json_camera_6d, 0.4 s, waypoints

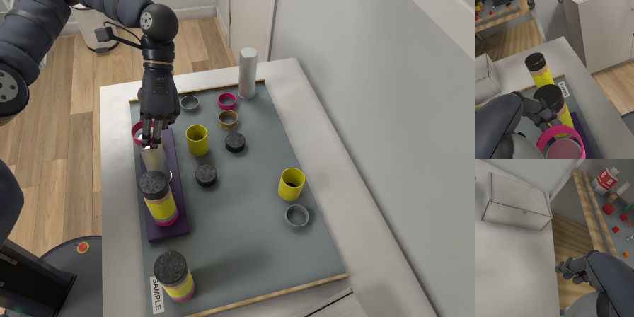R -169 348 386, -2 56 83, 98 19 -11, 96, tips 15 -12 123, 21 106 124, 4 106 125, -13 107 122, -28 104 102. L -201 -60 696, -35 61 71, -31 -79 53, 53, tips 15 -12 124, 24 -80 125, 6 -80 125, -10 -43 56, -22 -42 51. Base. Camera 772, 2 -56 -83
{"right": {"position": [-0.169, 0.348, 0.386], "rotation": [0.218, -0.803, 0.555, 0.976, 0.192, -0.106], "gripper": 0.096, "thumb": [0.015, -0.012, 0.123], "index": [0.021, 0.106, 0.124], "middle": [0.004, 0.106, 0.125], "ring": [-0.013, 0.107, 0.122], "little": [-0.028, 0.104, 0.102]}, "left": {"position": [-0.201, -0.060, 0.696], "rotation": [-0.887, 0.034, -0.461, -0.306, -0.791, 0.529], "gripper": 0.053, "thumb": [0.015, -0.012, 0.124], "index": [0.024, -0.080, 0.125], "middle": [0.006, -0.080, 0.125], "ring": [-0.010, -0.043, 0.056], "little": [-0.022, -0.042, 0.051]}, "base": [0.000, 0.000, 0.000]}

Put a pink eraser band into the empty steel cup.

{"right": {"position": [-0.169, 0.348, 0.386], "rotation": [0.218, -0.803, 0.555, 0.976, 0.192, -0.105], "gripper": 0.096, "thumb": [0.015, -0.012, 0.123], "index": [0.021, 0.106, 0.124], "middle": [0.004, 0.106, 0.125], "ring": [-0.013, 0.107, 0.122], "little": [-0.028, 0.104, 0.102]}, "left": {"position": [-0.202, -0.001, 0.782], "rotation": [-0.810, -0.077, -0.581, -0.303, -0.793, 0.528], "gripper": 0.039, "thumb": [0.016, -0.025, 0.123], "index": [0.023, -0.071, 0.124], "middle": [0.006, -0.075, 0.124], "ring": [-0.010, -0.043, 0.056], "little": [-0.021, -0.041, 0.052]}, "base": [0.000, 0.000, 0.000]}
